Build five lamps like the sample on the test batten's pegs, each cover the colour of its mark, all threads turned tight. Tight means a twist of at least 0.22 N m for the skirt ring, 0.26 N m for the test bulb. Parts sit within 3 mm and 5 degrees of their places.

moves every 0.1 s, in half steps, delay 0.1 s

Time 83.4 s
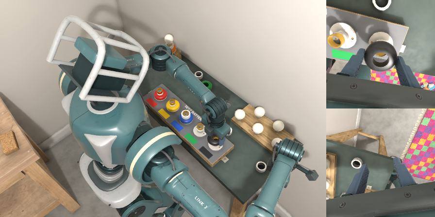C554 R569761355500600500465500406050e524706294 L523778409500600500564500423062e475713466

L503506505
L506510505
L505508504
L503508503
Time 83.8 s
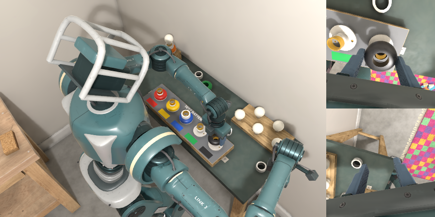C554 R569761355500600500465500406050e524706294 L524780410500600500564500423062e475713466

L502510504
L502510504
L502510501
L500512500
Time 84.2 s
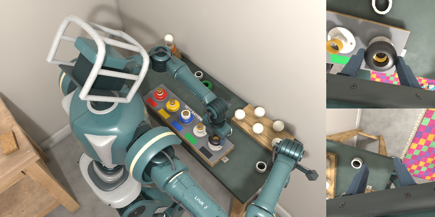C554 R569761355500600500465500406050e524706294 L524781410500600500564500423062e475714466

L498512499
L498510499
L500510500
L500510500
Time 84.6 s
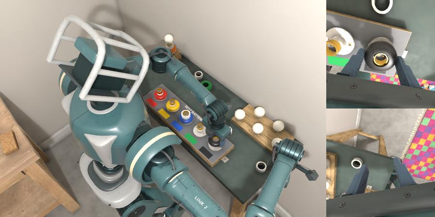C554 R569761355500600500465500406050e524706294 L524784410500600500564500423062e475716465

L500510500
L501510498
L500510500
L500510500
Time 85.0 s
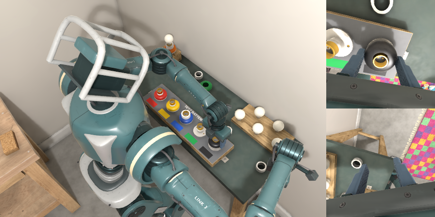C554 R569761355500600500465500406050e524706294 L524786410500600500564500423062e475717465

L500510500
L500510500
L500510500
L500510500
